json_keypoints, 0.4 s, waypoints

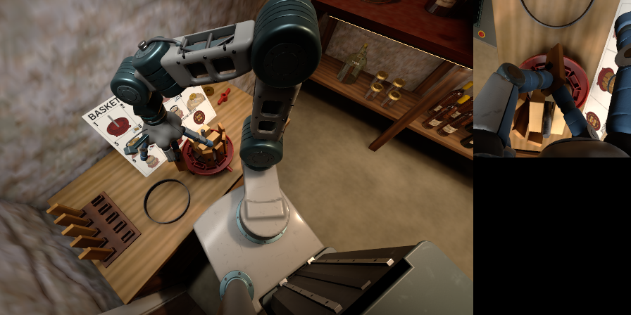R 358 133 208, -4 -2 -100, 94 -33 -3, 5, tips 0 -12 156, 98 0 156, 0 12 156, -109 0 150. Base. Camera -5 130 738, 40 -25 -88, -52 -85 0
{"arm": {"points": [362.0, 134.7, 327.6, 345.6, 137.1, 208.1, 369.4, 128.6, 207.3], "thumb": [0.0, -11.9, 156.1], "index": [98.3, 0.0, 155.7], "middle": [0.0, 12.5, 156.5], "ring": [-109.0, 0.0, 150.3]}, "base": [0.0, 0.0, 0.000]}

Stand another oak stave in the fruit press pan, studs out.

{"arm": {"points": [359.7, 87.3, 314.9, 347.8, 90.9, 195.1, 360.2, 75.3, 195.0], "thumb": [0.0, 6.5, 144.7], "index": [97.9, 0.0, 155.9], "middle": [0.0, -19.5, 132.5], "ring": [-108.6, 0.0, 150.5]}}
